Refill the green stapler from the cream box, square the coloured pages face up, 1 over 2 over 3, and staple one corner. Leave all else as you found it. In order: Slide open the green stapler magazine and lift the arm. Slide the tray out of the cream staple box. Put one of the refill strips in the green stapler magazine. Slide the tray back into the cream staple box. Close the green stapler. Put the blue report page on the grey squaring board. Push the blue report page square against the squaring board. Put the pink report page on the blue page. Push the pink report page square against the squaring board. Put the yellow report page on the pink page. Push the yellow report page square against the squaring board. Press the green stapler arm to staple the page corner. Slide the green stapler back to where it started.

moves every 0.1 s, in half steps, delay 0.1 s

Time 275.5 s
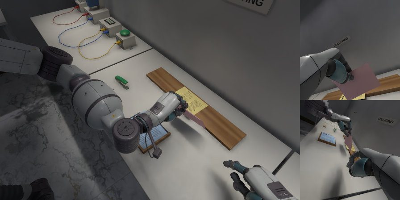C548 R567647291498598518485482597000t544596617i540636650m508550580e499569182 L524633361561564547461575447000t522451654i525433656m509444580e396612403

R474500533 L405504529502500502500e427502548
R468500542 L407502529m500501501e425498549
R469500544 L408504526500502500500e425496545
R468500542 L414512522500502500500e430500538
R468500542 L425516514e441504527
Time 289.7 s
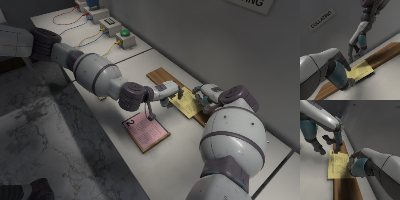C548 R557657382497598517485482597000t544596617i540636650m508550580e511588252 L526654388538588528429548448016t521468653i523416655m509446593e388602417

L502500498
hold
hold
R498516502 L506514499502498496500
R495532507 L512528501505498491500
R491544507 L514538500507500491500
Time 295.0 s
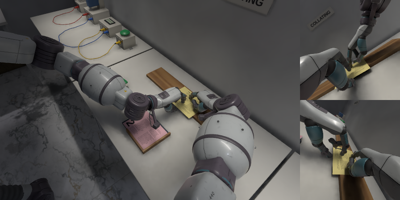C548 R556668383497598518485482597000t544596617i540636649m508550580e507594256 L532663390544584533433555450017t521468653i523416655m509446593e391607411

L498488496510500485500
L496486496514500482500
L498484498516500482500e496506496
Ri500498500 L498480500514500480500e498504498
L502476502512500483500
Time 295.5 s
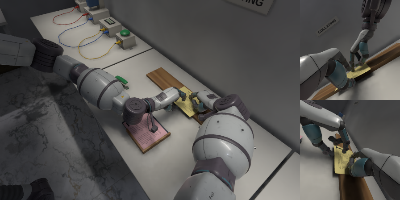C548 R555668383497598518485482597000t544596617i540637650m508550580e507594256 L532659390555572542442569457017t521468653i523416655m509446593e389609410

L504478504510500485500
Ri500497501 L511478509509500489500
L515482512504500496500
L517488512
L517496512
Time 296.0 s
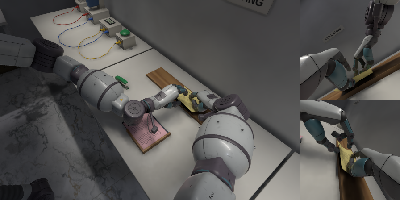C548 R555668383497598518485482597000t544596617i540637649m508550580e507594256 L535653392561564546449577462017t521468653i523416655m509446593e390609410

L513502511
Ri500497501 L511504509e510494499
L507504507
L504502504
hold
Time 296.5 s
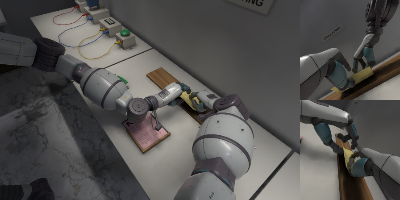C548 R556668383497598518485482597000t544596617i540636649m508550580e507594256 L538653394561564546449577462017t521468653i523416655m509446593e392608409

Ri500497501
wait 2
L500502500t500499500i500499500
Lt500496500i500503500
L498502500t500495500i500504500
L498504498t500495500
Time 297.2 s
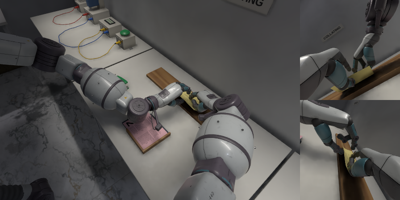C548 R556668383497598518485482597000t544596617i540636649m508550580e507594256 L537654394561564546449577462012t521465653i523418655m509446593e392608409

L498506498t500495500i500504500
L498506496t500496500i500504500
L498504498t500496500i501504500
Ri500497502 L498504496t500496500i501504500
L498506498t500495500i501504500
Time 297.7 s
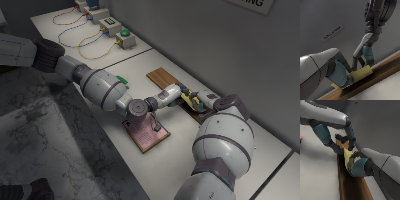C548 R556668383497598518485482597000t544596617i540636650m508550580e507594256 L537655394561564546449577462003t522458653i524424655m509446593e391609409

L496506496t500495500i500504500
R500500500 L496506498t500495500i500504500
R500486500 L498506498t500495500i500504500
R505472493i500498500 L498506498t500495500i501504500
R523462473i500501499 Lt500495500i501504500
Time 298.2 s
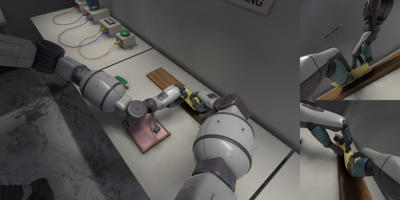C548 R556666383497598518485482597000t544596617i540633651m508550580e508593255 L536656393561564546449577462000t522451654i524430655m509446593e390610409

R540460447 L498500498498498500500t500495500i501504500
R554464427i500502499 L498490498493492495500t499494500i500505500
R557466419e513476454 L496478498487484489500i500506499e505510487
R553468418e513476450 L494472499483482488500t500495499i501508498e504512485
R539468419i500501500e508478443 L494464499485482488500t500493497i501507498e505510487
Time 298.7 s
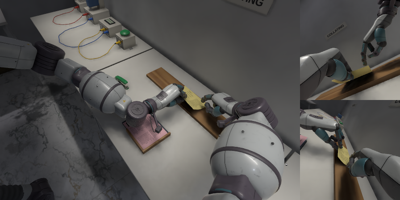C548 R569656365497598518485482597000t544596617i540635650m508550580e511588243 L535653393561564546457576451000t521449655i524431656m509446593e391612407

R495476424e499488420 L491458495491490493500t501489496i502511497m500500497e502502498
R454480429e492488396 L489450493498496496500t501485495i502514496m500501496e497492510
R426484430e485486385 L487446491m500501496e496486517
R418484429e481482385 L487444489m500500496e496486515
R416486429e478478392 L487442489m500500496e498486514
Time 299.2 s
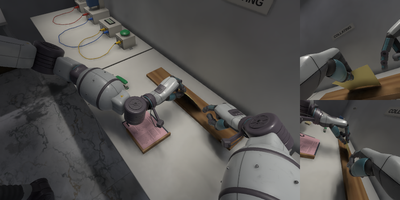C548 R558650346498598517485483597000t544596617i540636650m508550580e509584217 L532640391562564546462575446000t521450655i524432656m509446588e390610409

R416486431500500502500e476474396 L487448491m500500496e498486514
R416486433e475470402 L491468495m500500496
R420486436e474468412 Lm500500496
R449494459e482478448 Lm500500496
R480498486
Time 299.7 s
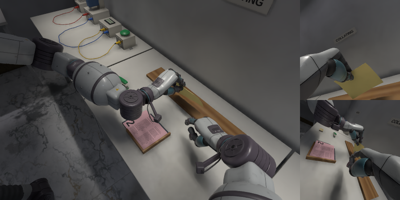C548 R539647329498598517485482597000t544596617i540636650m508550580e503576194 L530632389561564546462575446000t521450655i525433656m509446582e389608411

R498502502 Lm500499498
Lm500498498
hold
hold
R500498498 L500498498
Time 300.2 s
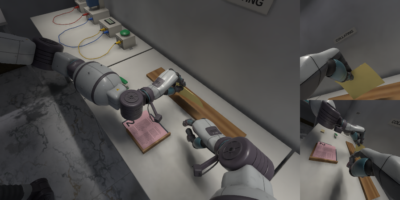C548 R538647329497598517485482597000t544596617i540636650m508550580e503576194 L530633390561564546462575446000t521450655i525433656m509444579e390608411

L500498498
hold
hold
hold
hold
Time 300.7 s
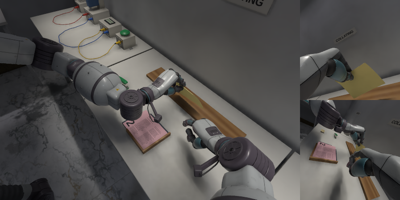C548 R538647329497598517485482597000t544596617i540636650m508550580e503576194 L530632389561564546462575446000t521450655i525433656m509444579e390608411

hold
L462500482t502486496i502512497
L426502464t502487496i502511497e457520511
L406504454498500500500i502510497e451524512
L408502454t501488496m500500501e453520509
L408504454t501489497i501510497e454520503
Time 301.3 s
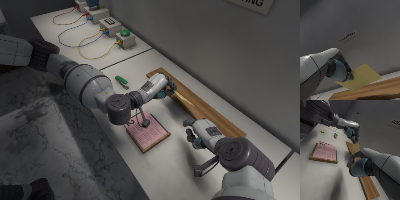C548 R538647329497598517485482597000t544596617i540636650m508550580e503576194 L516632382561564546462575446000t521449655i525432656m509444579e380612413

L410504456500498498500i501509497m500501502e454520501
R500502500 L414508455e458522499
R498500502 L421512459e461522496
R495498507 L438526465m500500501e469522491
R491500513 L457538475e476522487
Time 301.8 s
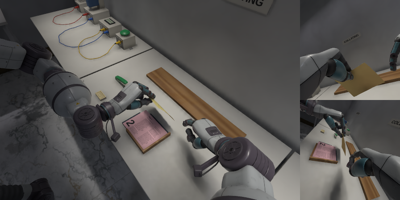C548 R538647330497598517485482597000t544596617i540636650m508550580e503576194 L494635370562564546463575445000t520448654i524431656m509445581e369618413

R493500511 L469548477t501491497m500500501e480522484
L474550481m500500501e482522484
L476548481498500502500e484520486
L476544481m500500501e487518487
L478542484496500502500e487514487
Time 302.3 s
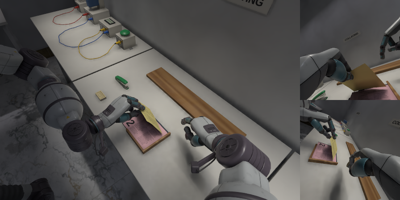C548 R537647331497598517485482597000t544596617i540636650m508550580e504577195 L486647365561565546463575445000t520449654i525431656m509445582e365623409

L481538488496500504500e489512489
L485534490495500507500e491510491
L487534489493500511500e491510491
L491530491491500513500e493506495
L493526493491500513500e496504496
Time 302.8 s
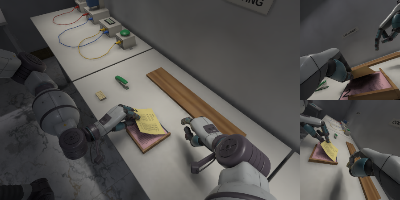C548 R537647331497598517485482597000t544596617i540636650m508550580e504576195 L481656361557570543458570442000t520449654i525431656m509445583e362625407

L496516496
L498504500496500502500
hold
L500500500
hold
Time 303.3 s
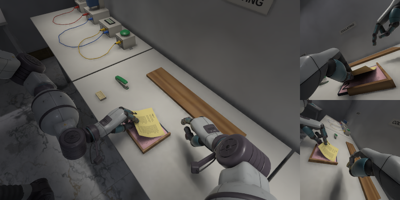C548 R537647331497598517485482597000t544596617i540636650m508550580e504576195 L480659361554574540455565439000t520449654i525431656m509445583e361626406

hold
hold
hold
R500502500 L500500502
L500502502
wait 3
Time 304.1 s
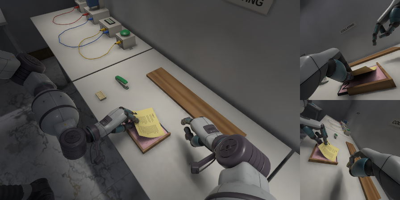C548 R537647331497598517485482597000t544596617i540636650m508550580e504577195 L481660361554574540455565439000t520449654i525431656m509445583e361626406

L503500494500494500500
L507500487500488500500
L508500483500484500500
L508500483502484500500
L508500485502486500500
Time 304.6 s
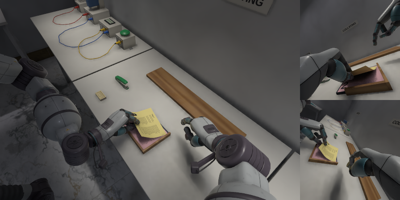C548 R537647331497598517485482597000t544596617i540636650m508550580e504577195 L482660358550574545462566435000t520449654i524431656m509445583e366630400

L508498485500486500500e517524456
L508498485500484500500e512530448
L506500485500486502500e511530451
L503502490500490502500
L502500496500496500500
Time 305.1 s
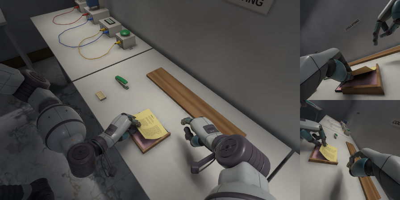C548 R537647331497598517485482597000t544596617i540636650m508550580e504577195 L483660355544574551469565431000t521449654i524431656m509445583e369636389

hold
hold
hold
hold
L502500500500494500500e500508484
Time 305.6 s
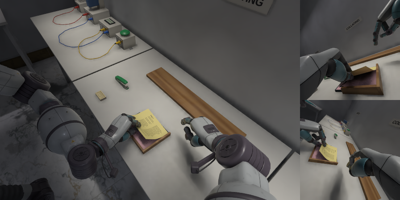C548 R537647331497598517485482597000t544596617i540636650m508550580e504577195 L483660355544574551470565431000t521449654i524431656m509445583e369636388

L502500502500488500500e500516468
L502500500
hold
L500500500
hold
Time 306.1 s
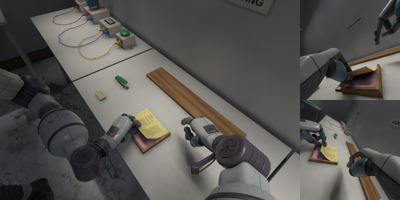C548 R537647331497598517485482597000t544596617i540636650m508550580e504577195 L484660355541574553473565429000t521449654i524431656m509445583e369638384

hold
hold
L500498502t501493498i501508498m500500501e493506493
L500496504t501504499i500499499m500501505e489512487
L500496504t501515499i498486500m500501508e486512485
L503496506t501517499i498484499m500500508e486510485
